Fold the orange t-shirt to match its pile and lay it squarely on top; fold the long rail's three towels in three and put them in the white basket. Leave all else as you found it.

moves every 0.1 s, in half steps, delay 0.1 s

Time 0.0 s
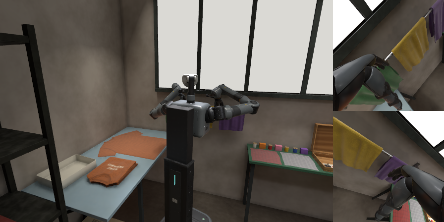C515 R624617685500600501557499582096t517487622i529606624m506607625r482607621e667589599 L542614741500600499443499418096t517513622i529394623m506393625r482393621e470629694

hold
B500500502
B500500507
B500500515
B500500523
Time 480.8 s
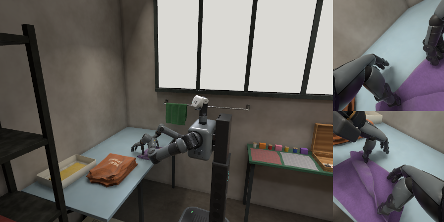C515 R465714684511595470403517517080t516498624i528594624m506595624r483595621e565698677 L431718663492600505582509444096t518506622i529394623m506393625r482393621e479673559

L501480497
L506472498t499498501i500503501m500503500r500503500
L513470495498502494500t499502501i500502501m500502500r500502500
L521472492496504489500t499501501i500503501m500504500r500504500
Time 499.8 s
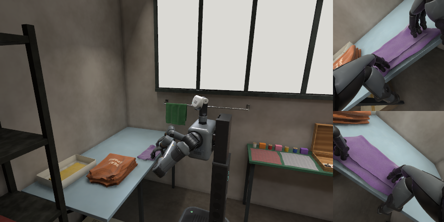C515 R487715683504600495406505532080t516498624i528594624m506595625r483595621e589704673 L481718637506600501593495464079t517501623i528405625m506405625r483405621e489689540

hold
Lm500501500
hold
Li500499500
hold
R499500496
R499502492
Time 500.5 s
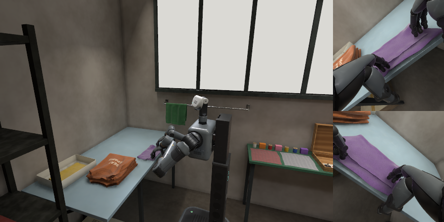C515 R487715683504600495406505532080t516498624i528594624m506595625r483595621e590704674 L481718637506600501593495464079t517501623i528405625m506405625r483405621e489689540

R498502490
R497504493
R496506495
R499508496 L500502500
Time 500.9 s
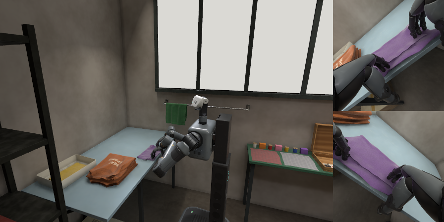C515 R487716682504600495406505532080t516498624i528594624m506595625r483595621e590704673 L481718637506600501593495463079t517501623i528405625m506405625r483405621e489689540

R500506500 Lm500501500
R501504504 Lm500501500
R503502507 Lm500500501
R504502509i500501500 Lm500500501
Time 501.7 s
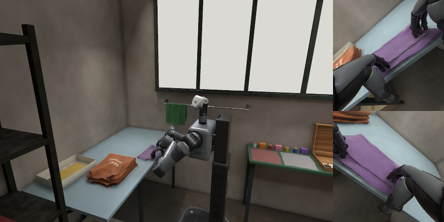C515 R487716683503600495405505532080t516498624i528595624m506595624r483595621e591704673 L481718637506600501593495463079t517501623i528405625m506405625r483405621e489689540

R505504513499502498500
R504504511 Lm500500501
R505502509
R503504507
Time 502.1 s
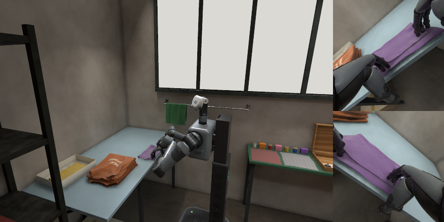C515 R488716686503600495406505533080t516498624i528595625m506595624r483595621e591703674 L481718637506600501593495463080t517501623i528405625m506405624r483405621e489689540

R501504504i500500499 Li500501500
hold
hold
hold
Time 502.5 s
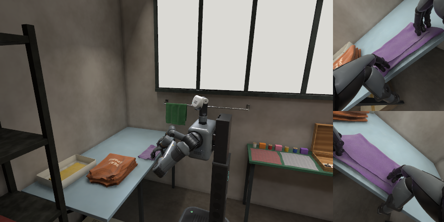C515 R488716686504600495406505533080t516498624i528595624m506595624r483595621e592703674 L481718637506600501593495463079t517501623i528405625m506405624r483405621e489689540

R501500502 L500496500
R501496502i500499500 L500490500
R501490502 L498484501
R500488500501500502500i500500501 L494480502501498502500t500501500i500499500r500499500
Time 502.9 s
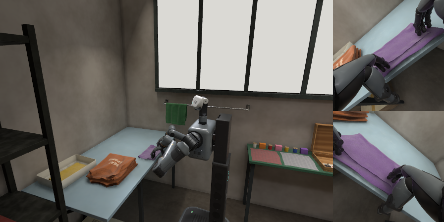C515 R488716686504600495406505533080t516498624i528595624m506595624r483595621e592703674 L481717637506600501593495463079t517501623i528406625m506405625r483405621e489689540

R500492500502500510500i500501500 L491486504505498509500
R502498499502500516500t500499500i500501500m500501500r500501500 L486496508508498516500m500499500
R501502497503500518500 L481502507506498517500
R502504499503500518500 L476504509506498517500t500501500i500499500
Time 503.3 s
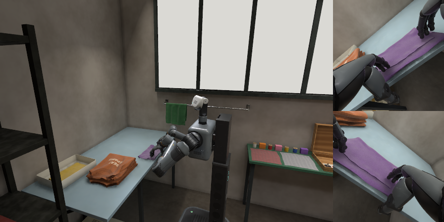C515 R488715686494600496406495533081t516498624i528596625m506596625r483596621e596704672 L478715639497600506594505465081t517502623i528405625m506404625r483404621e488688540

R500504500503500518500 L474504510508498516500
R500506500503500518500t501499500i500501500m500501500r500501500 L476506511508498516500i500499500m500499500r500499500
R501508497502500521500 L481508507509498518500e496496495
R502510499502500521500i500501500m500501500r500501500 L487510505509498518500t500501500i500499500m500499500r500499500e497496493
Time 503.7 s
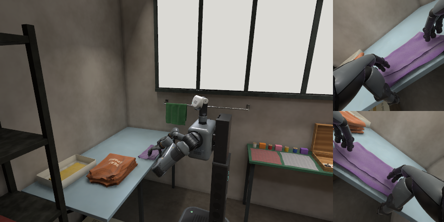C515 R488716686481598498407483532083t517497624i528596625m506596625r483596621e602705668 L472716641485598511593517467083t517503623i528404625m506404625r483404621e488688539

R500512500501500519500 L491512504509500518500r500499500
R501514502500498517500 L494516502508500516500
R501514502499498515500 L497516499507500512500
R500512500500500511500 L500512500505500507500
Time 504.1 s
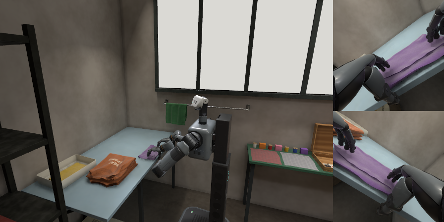C515 R487718687468595498410470531084t517496624i528597625m506597625r483597621e609705663 L470719642473595517590531469084t517504623i528403625m506403625r483403621e488687538

R500508500500500506500 L500512500501500504500
R500508500 L500510500
R500506500 L500508500
R499506498 L500506500
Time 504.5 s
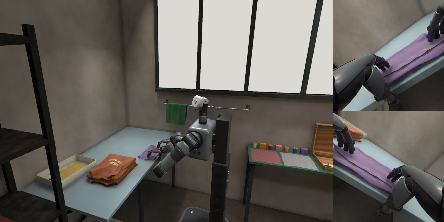C515 R487720687464593498411466531084t517496624i528597625m506597625r483597621e611705660 L470721642470594518589534469084t517504623i528403625m506403625r483403621e489688537

hold
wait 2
L500502500
R500502500
L500504500
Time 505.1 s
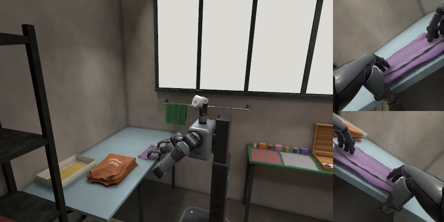C515 R487721686464593498411466531084t517496624i528597625m506597625r483597621e611705660 L470722642470594518589534469084t517504623i528403625m506403625r483403621e489688537

R500504500
L500504500
hold
R502504499 L502504499501500502500
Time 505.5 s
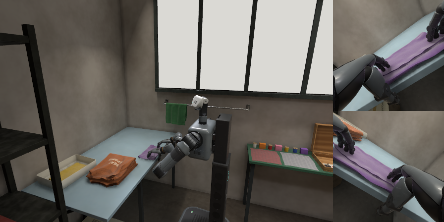C515 R487721686464593498411466531084t517496624i528597625m506597624r483597621e611705660 L470722642470594518589534469085t517504623i528403625m506403625r483403621e489689537

R506506498501500502500 L506506498501500504500
R509506496502500506500 L509508496502500506500
R514506497502500510500 L513510495504500509500
R516506496502500512500 L517510494504500511500
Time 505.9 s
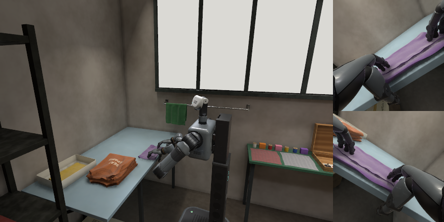C515 R488722686461592499412463531085t517496624i528597625m506599624r483597621e615704657 L471723642467592519587538470085t517504623i528402625m506402625r483402621e490690536

R518506495505500513500 L519512493505500513500i500501500
R517506494506500515500 L519510493505500513500m500502500
R517508494504500516500m500498500 L519508493503500514500
R515508494504500516500m500498500 L517508494504500516500r500501500
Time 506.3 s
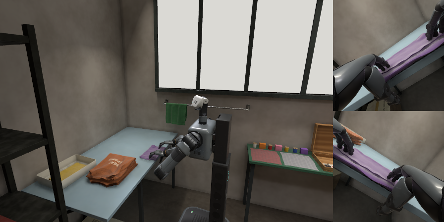C515 R491723685452588502416454529085t517496624i528597625m506598624r483597621e620703652 L474725640458588522584547471086t517504623i528402624m506401624r483402621e492691535

R513508495506500517500 L516508496506500515500m500502500
R512510498506500517500m500498501 L514510497506500515500m500502500
R510512498504500516500m500498501 L511510496506500515500m500502500
R507512497504500516500m500497500 L509512496506502517500t500499500i500502500m500503500
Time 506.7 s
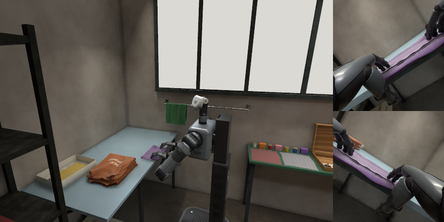C515 R494725684440580506424441527084t517496624i528597625m506598625r483597621e626701645 L478726639447580526576559474085t517504623i528403624m506402624r483403621e494693535

R507510497506500515500m500497500 L509512496505502518500i500502501
R507508497506502515500t500502501i500498501m500499500r500496500 L507512497504500516500i500503501m500504501r500502500
R506506498506500515500t500501500i500499500m500499500r500499500 L507512497506500515500
R506506498505500518500t500502500i500498500r500496500 L507510497506500515500t500499500i500504500m500505500r500502500
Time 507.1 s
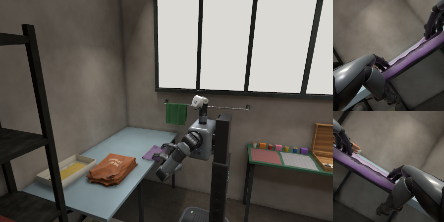C515 R496726684432573509431432524084t517497624i528597625m506597625r483596621e627700642 L479728639438573529569568475084t517503623i528403625m506403624r483403621e495694536

R506506498505500518500t500507501i500496501m500498500r500496500 L507508497506500515500m500505500r500502500
R504508499506500515500t499500500i500499500m500499500r500499500 L506508498506500515500t500497501i500501500m500501500r500504500
R502508499506500515500t500504500i500497500m500498500r500497500 L504506499506500515500t500499500i500501500m500502500r500501500
R502508499504500516500t500498499i500501499m500498500r500501500 L504506499505500513500t500499500i500502500r500501500
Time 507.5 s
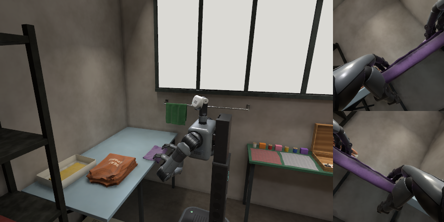C515 R496727683424563512440423521077t517501624i528594625m506596625r483593621e628700641 L480729638429563533559578479081t517502623i528405625m506404624r483405621e496695537

R502508499504500516500t500502500i500499500r500497500 L502506499506500515500m500503500r500501501
R500508500506500517500t500508501i500495501m500496500r500496500 L500506500505500518500t500499500i500501500m500501500r500504500
R498506501506500517500t500501500i500498500m500499500r500498500 L500506500504500516500t500493501i500504501m500502501r501506500
R498504501506500515500t500504500i500496500m500499500r500497500 L498506501506500515500t500497500i500503500m500502500r500502500
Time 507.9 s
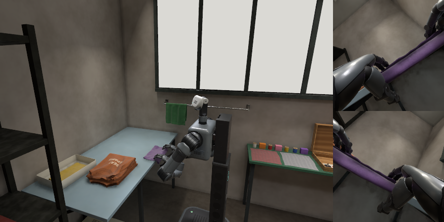C515 R496728683415551515452414517072t517505625i528592625m506594625r483591621e626701641 L481729638421551535548586483079t517500623i528405625m506405624r483407621e498696540

R498504501506500515500t500496499i500500499m500498500r500501500 L496506501506500515500t500496500r500504500
R496502501504500516500t500499500i500499500m500498500r500497500 L496506501506500515500t500493500i500505500m500503500
R496502501503500514500t500506500i500496501m500496500r500496500 L496506501505500513500t500501500i500501500m500501500r500502500
R496504501504500511500t500498500i500499500m500500499r500499500 L496506501504500511500t500496500i500504500m500502500r500505500
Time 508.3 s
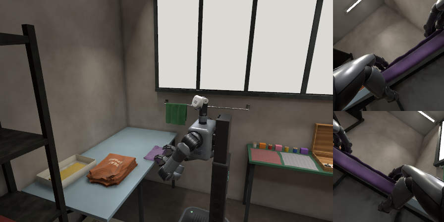C515 R496728684410541517461409514073t517503624i528592624m506593625r483591621e625702642 L480730639417541537539591486072t517495624i528408625m506406624r483409621e499697542

R496504500504500509500t500504500i500496500m500499500r500497500 L496506501504500509500t500503500i500502500m500504500r500501500
R496502501502500506500t500497499i500500499m500498500r500502500 L496504501i500503500
R498502501t500504499i500499500r500498500 Lm500504500
Rt500497499i500501500r500502500 Lm500504500r500502501
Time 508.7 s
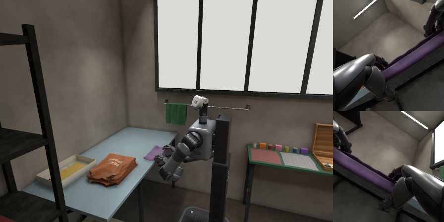C515 R495728684408534518467406511068t517506624i527589625m506592624r484588621e622703643 L479730639414534538532594489070t517495624i528409624m506408625r483409621e499697544

Li500503501m500504500
Rr500502500 Lm500505500
Li500504501
Rm500498500 Lr500502500
Ri500499500 Lm500505500
R498500501t500503500m500499500r500496500 L497502499500500500500t500497500i500504500r500504500
R496496501501500502500t500508500i500496500m500498500r501494500 L496500500499500503500i500503500m500501500
